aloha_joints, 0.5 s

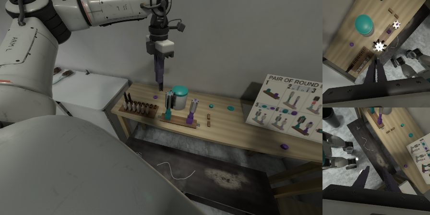R joints 118 64 -98 104 -65 89 -29, 443 -264 328, 9 28 -96, 95 -32 0, 51. L joints 122 53 -112 90 -72 95 12, 483 333 299, 0 1 -100, -36 -93 -1, 6. Torso joints 325. Base. Head 38 46. Camera 134 49 576, 55 43 -72, 61 -79 0
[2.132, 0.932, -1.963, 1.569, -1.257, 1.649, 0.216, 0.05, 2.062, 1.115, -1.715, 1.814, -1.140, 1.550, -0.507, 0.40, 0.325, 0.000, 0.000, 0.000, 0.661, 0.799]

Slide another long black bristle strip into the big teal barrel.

[2.107, 0.898, -1.947, 1.589, -1.244, 1.622, 0.244, 0.00, 2.062, 1.116, -1.715, 1.814, -1.139, 1.550, -0.508, 0.40, 0.325, 0.000, 0.000, 0.000, 0.659, 0.800]
